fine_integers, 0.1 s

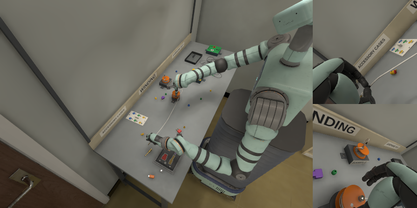R 499 8 85, 1 1 -100, 57 -82 0, 60, tips 13 3 105, 18 75 106, 3 76 105. L 442 409 67, 45 8 -89, -89 -8 -45, 0, tips 14 -31 91, 16 -45 92, 5 -37 57. Base. Camera 164 737 906, 36 -52 -77, -85 -53 -3
49948,763,8522,-29924,-9407,-246,5965,1284,320,10486,1806,7512,10557,313,7579,10526,44217,40925,6680,-20324,18440,-4052,0,1427,-3070,9054,1568,-4494,9176,550,-3710,5685,0,0,0

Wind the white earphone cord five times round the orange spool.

49612,456,8164,-30699,-6920,-88,5980,1282,348,10488,1805,7526,10556,295,7617,10526,44178,40927,6697,-20320,18441,-4064,28,1508,-3369,8903,1592,-4201,9003,547,-3712,5654,-9,1,0
